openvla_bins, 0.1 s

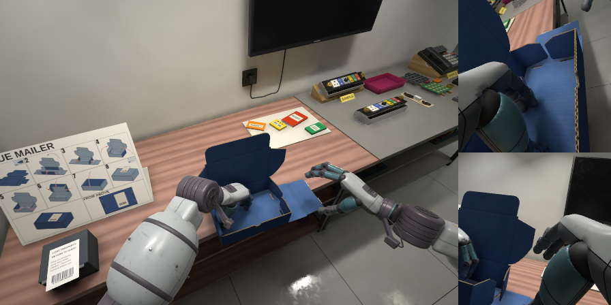R 281 126 711, -66 22 72, -28 -96 3, 100, tips 21 -2 153, 30 118 155, 6 118 154. L 25 208 757, 4 72 69, -66 54 -52, 64, tips 21 -19 152, 30 -101 154, 6 -104 154. Base. Camera 697, -4 -72 -69

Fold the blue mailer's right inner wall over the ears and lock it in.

134 134 134 134 122 129 213 128 128 128 128 128 128 128 128 128 128 128 128 128 128 128 158 128 128 128 128 128 128 128 128 128 128 128 128
